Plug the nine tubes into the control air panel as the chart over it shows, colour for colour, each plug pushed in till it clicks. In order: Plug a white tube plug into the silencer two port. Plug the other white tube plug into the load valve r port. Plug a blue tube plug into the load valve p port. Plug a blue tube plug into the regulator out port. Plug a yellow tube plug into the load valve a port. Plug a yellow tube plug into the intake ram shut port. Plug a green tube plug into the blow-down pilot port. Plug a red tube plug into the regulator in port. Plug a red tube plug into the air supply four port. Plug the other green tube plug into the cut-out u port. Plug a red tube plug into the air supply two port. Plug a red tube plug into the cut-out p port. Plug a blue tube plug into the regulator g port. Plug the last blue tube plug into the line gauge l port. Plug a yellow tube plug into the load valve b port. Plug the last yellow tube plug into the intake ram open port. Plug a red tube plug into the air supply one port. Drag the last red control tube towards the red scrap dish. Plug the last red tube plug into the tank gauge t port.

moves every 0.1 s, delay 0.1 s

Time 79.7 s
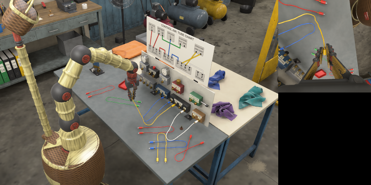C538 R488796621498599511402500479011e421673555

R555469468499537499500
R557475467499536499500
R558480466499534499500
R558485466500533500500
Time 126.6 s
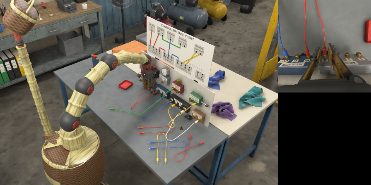C538 R514824684506600504437501577026e450714604

R487485488
R475479478
R463479468
R453483462500497500500
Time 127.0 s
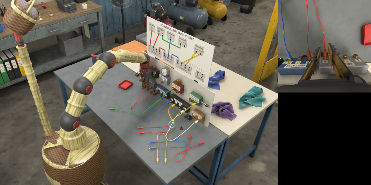C538 R507819678505600504437500577026e443702597

R449490460499492500500
R450497464499481500500
R454500470499470501500
R460502477499463501500
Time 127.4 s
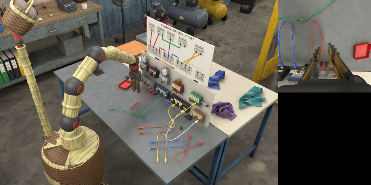C538 R484816662505600506419501559026e430689586

R466504483500461501500
R469504486500461501500
R470504486500461501500
R470503486500461501500
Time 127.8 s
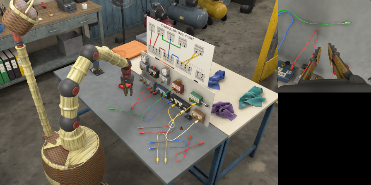C538 R472817657502600508401501515026e424685580

R470504486500461501500
R470503486501461501500
R470503486501461501500
R470504485500461501500
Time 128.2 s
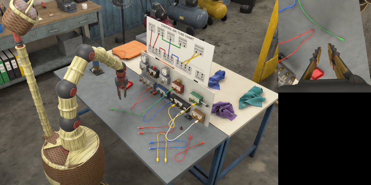C538 R460820651497600508408500460026e419683577

R470504486500461501500
R471509487500462501500
R472517486501463501500
R478527489500471501500
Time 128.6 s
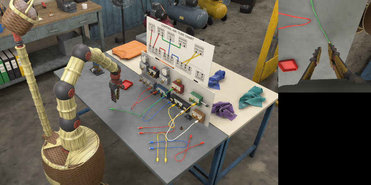C538 R448823646493600505443500418026e416682576

R486533493500482501500
R494530496500492501500
R498521497
R500509498
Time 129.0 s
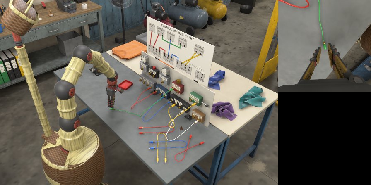C538 R443836644491600503463499407026e418687581

R500502498
hold
hold
R500498499500499500500
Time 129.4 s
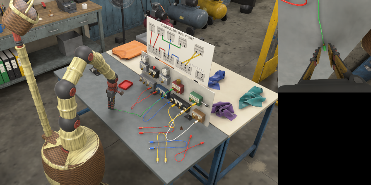C538 R442838644491599504463500407026e418688582

R502500499500496500500
R503501499500491500500
R505502498500489500500
R504502498500489500500
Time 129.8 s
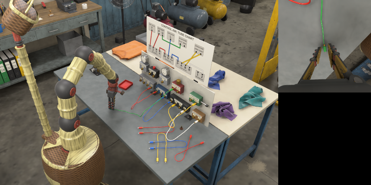C538 R444838644490599502473500404026e419689583

R503503498
R501504499
R500505499
R500505499
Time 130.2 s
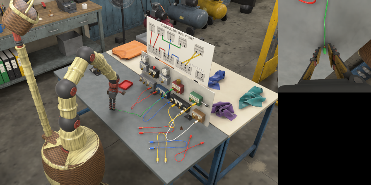C538 R444841644490599502478499402026e420690584

R500504499501499500500
R500504499
R500502498
R500498499
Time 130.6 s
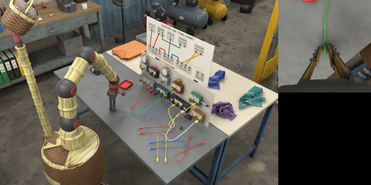C538 R444842644490599502479500402026e421691585

R500498499
hold
hold
hold
hold
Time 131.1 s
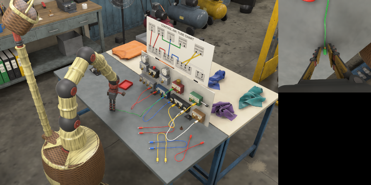C538 R444842644490599502479500402026e420691585

R501499498500500500474
hold
R500500499
hold
hold
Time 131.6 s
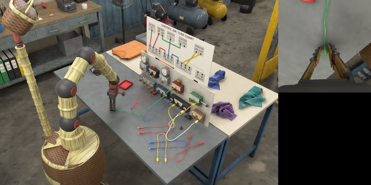C538 R444842643490600502479499402025e421691585

hold
hold
hold
R500488498
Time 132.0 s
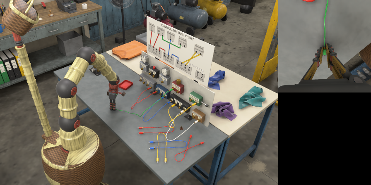C538 R444843644490599502479500402012e421691585

R501476499500501500500
R504458501500504500500
R507447501500509500500
R515439505500518500500
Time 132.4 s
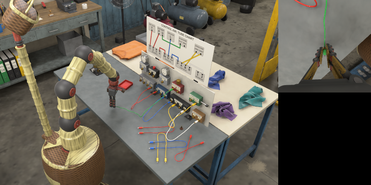C538 R446828644491600503473501404011e417684577

R522439507500526501500
R529442510500533501500
R533447511499537500500
R533449512499538500500
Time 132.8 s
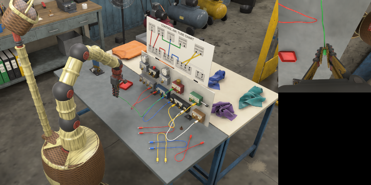C538 R456805648492599507435500424011e415677569

R533451512500538500500
R533455512500538500500
R534459512500539500500
R536468512500539499500
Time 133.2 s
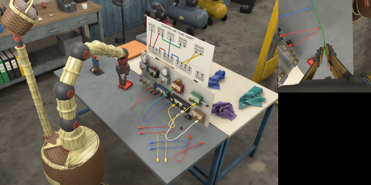C538 R470787654496599510405500469011e417675568

R537477513500538499500
R537487513500538499500
R538495513501538500500
R539501514501538499500
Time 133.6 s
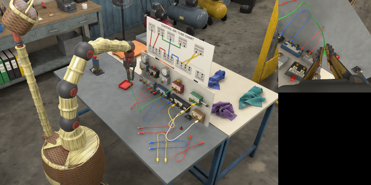C538 R485781660502600510403500523011e423678573

R541505514501538499500
R543509517500537499500
R545514519501534499500
R540517520501525499500
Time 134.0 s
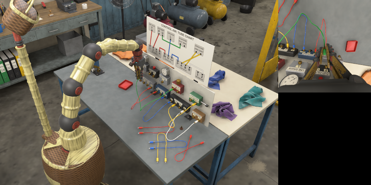C538 R503785667507600507427500568011e434686584

R533517518501514499500
R521513513501506499500
R512508508
R505503503
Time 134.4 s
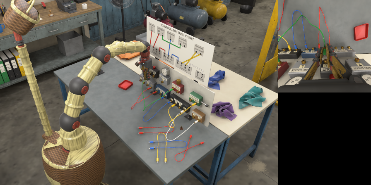C538 R513791673508600506437500578011e442694591

hold
hold
hold
R500498501
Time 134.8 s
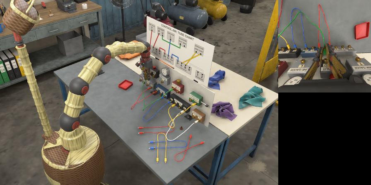C538 R514791674508599507437500577011e442695591

R502498502
R503498503
R504499502
R504498503
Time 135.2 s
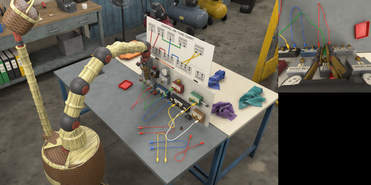C538 R515791675508599507437500577011e443696592

R504498503
R504498503
R504499502
R505497502
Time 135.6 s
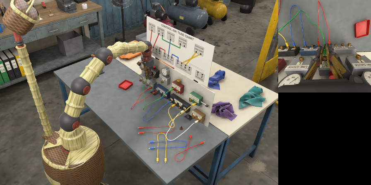C538 R517791677508599506437500577011e444698594

R505497502
R505497503
R506496504
R507496505
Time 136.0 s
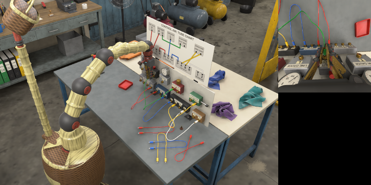C538 R518791678507600506437500577011e446700595

R508496505
hold
hold
R502497500
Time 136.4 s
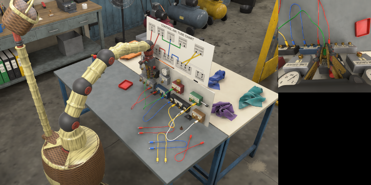C538 R519791678507600505437500577011e447702596

R499497498
hold
hold
R499497498500500499515
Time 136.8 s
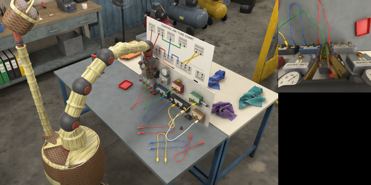C538 R519791678508599506437500577011e446700595

hold
hold
hold
hold
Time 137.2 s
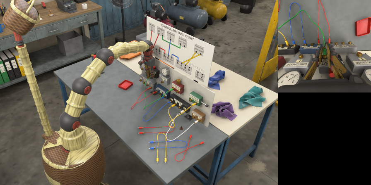C538 R518791678509599506437501577023e446699595

hold
R499497498
R494492494
R486486487
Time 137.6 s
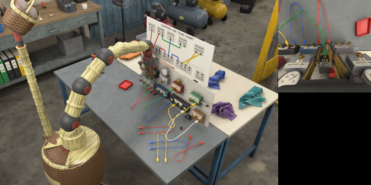C538 R517790677509599506437501577026e445698594

R473481477
R462480468
R456486459500496501500
R457494454500491501500
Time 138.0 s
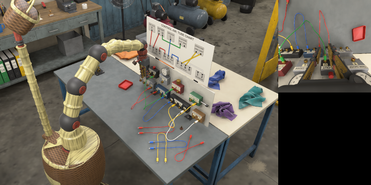C538 R501784663509599507434500575026e433685582

R468505452499480501500
R482513453499470501500
R495520457499464501500
R502520461499462501500
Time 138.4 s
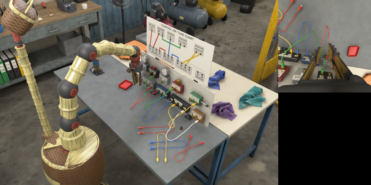C538 R495788647506599510412500547026e426678569

R504520464499462501500
R504519464499462500500
R503519464499462500500
R503518464499462500500
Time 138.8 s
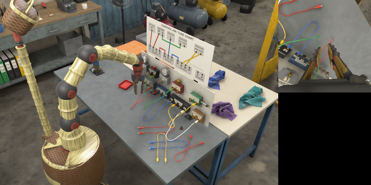C538 R496797633500599511400500495026e428678564

R503520464499462500500
R504519464500462500500
R504519464500462500500
R504519465499462500500
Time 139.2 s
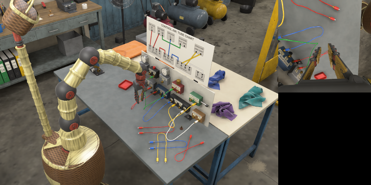C538 R498806619494599509417500444026e431679561

R504519465499462499500
R503520465499462499500
R503520464500462500500
R503521465500463500500
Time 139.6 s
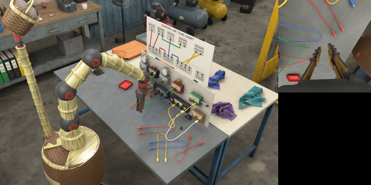C538 R500815604490599505458500409026e435681558

R503527466499464500500
R503535469499466499500
R502538478499476500500
R500537487500487500500
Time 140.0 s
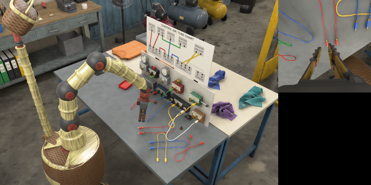C538 R502830592489599500504500400026e442686558

R499528496500495499500
R498518499
R498507500
hold
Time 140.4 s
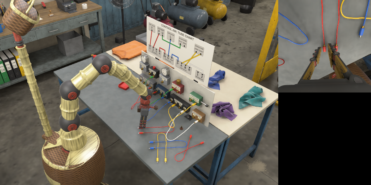C538 R502837591489599499506500400026e446690560

hold
hold
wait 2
R499498501
hold
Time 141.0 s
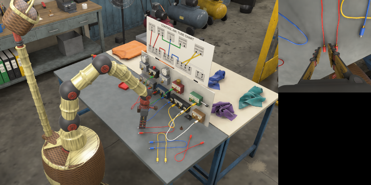C538 R501837591490599499506500400026e446690560

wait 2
R499500499
R499502500500499500500
R499504500
R500504500
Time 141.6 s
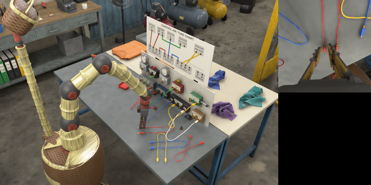C538 R501838591490599499507500400026e447691560

R500504500
R499504500
R498504500
R499504499
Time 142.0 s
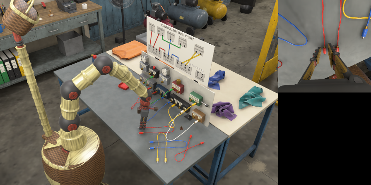C538 R502841591490599499507500400026e448692561

R499505499
R499504500
R499501500
R499498500
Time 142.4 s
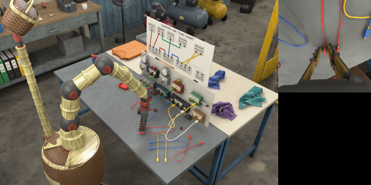C538 R502842591490599499507500400026e449693561

hold
hold
hold
hold
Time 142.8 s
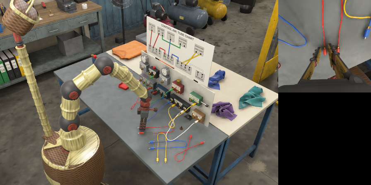C538 R502842591490599499507500400026e449693561

hold
R499499500500500500474
R499500500
hold
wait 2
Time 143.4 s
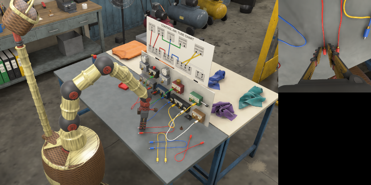C538 R502842591490599499507500400017e449693561

hold
hold
R497488501500501500500
R492477505500503500500
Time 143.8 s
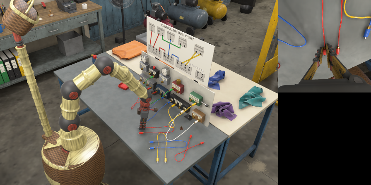C538 R501840592490599499506500400011e448693561

R481466515500509499500
R467462524500516500500
R457461533500521500500
R453464537501524501500
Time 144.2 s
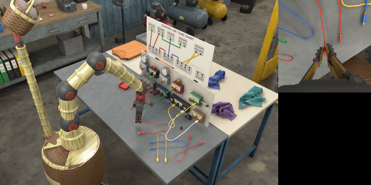C538 R488826602491600501482500402011e434683560

R454467541501526501500
R457469545501529501500
R462472551501532501500
R468474556501535501500
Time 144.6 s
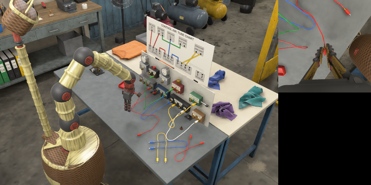C538 R473815619493600505449500414011e421677560

R475479560501538502500
R480482562501539501500
R485486563502540501500
R490487562502540500500
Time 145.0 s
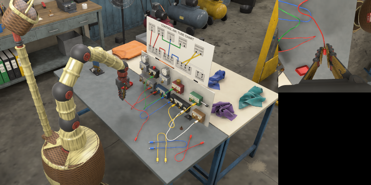C538 R464808644496600508412500453011e418677569

R497492558502540500500
R505497555502540500500
R516504550502541500500
R525508547502541500500
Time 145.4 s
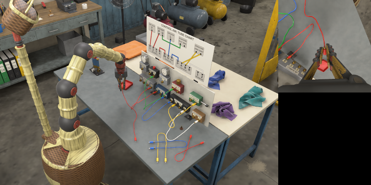C538 R465807667501600509400500508011e420683582

R533513543501540500500
R538517541501540500500
R542521540501538499500
R543524539502534498500
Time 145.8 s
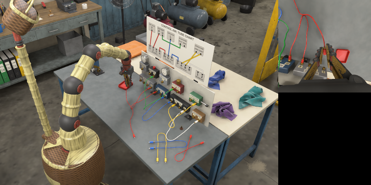C538 R480813685505600507420500560011e430696598

R539524534501524498500
R532521527502514499500
R523515517502506499500
R515510509
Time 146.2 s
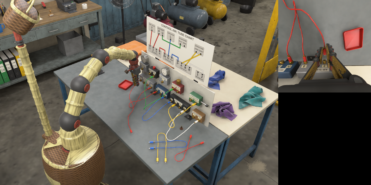C538 R493823697507600506436500577011e438710609

R508504504501501499500
hold
hold
hold
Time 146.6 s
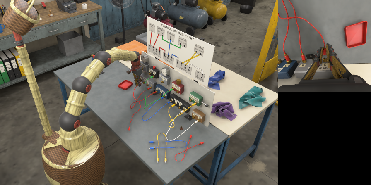C538 R495824698508599507437500578011e439712610

R500499498
hold
R501498497
R501498497
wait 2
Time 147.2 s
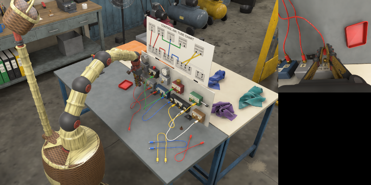C538 R495824698508599507437500578011e439712610

hold
R501498499
R503498501
R504497502
R504497502
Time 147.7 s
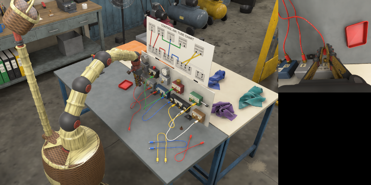C538 R496824699508599506437500578011e440713611

R504498502
R505498502
R505498502
R505498502
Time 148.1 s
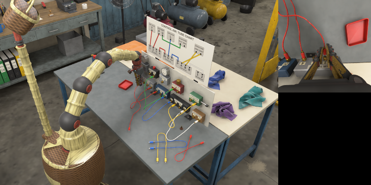C538 R498824700508599506437500578011e441715612

R505498503
R506497503
R507497503
R507497504
